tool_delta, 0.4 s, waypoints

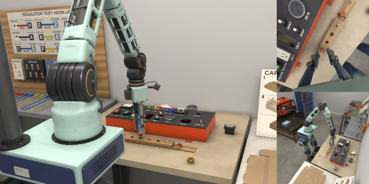R -25 488 1142, 0 100 0, 33 0 -94, 33. Base. Camera 560, -2 28 96, 100 6 0

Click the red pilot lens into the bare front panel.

R501499518
